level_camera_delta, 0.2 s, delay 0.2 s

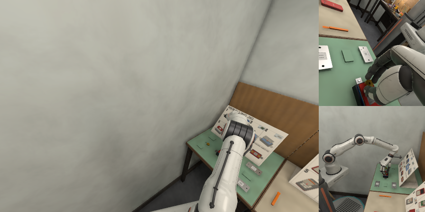R 532 775 480, 0 100 -5, -26 -5 -96, 15, tips 21 49 176, 33 85 178, 9 86 178, -14 60 80, -31 59 72. Base. Camera 840, 0 56 83, 100 0 0

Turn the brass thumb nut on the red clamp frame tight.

R502501499501598500485t502512496i499493498m499493498r500501499l501500500 B500500500
